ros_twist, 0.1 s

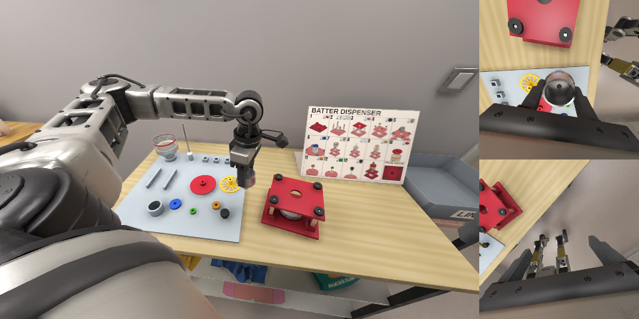R 365 -172 330, 0 0 -100, 0 -100 0, 110. L 384 253 187, 0 0 -100, -96 -27 0, 54. Base. Head 39 39. Camera 107 54 527, 60 49 -63, 63 -78 0

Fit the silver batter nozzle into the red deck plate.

right_twist: {linear: {x: 0.000, y: 0.000, z: 0.000}, angular: {x: 0.00, y: 0.00, z: 0.00}}
right_gripper: {position: 0.110}
left_twist: {linear: {x: 0.149, y: -0.185, z: 0.008}, angular: {x: -0.02, y: -0.02, z: 0.52}}
left_gripper: {position: 0.041}
cmd_vel: {linear: {x: 0.000, y: 0.000}, angular: {z: 0.00}}
head: {pan: 0.00, tilt: 0.00}
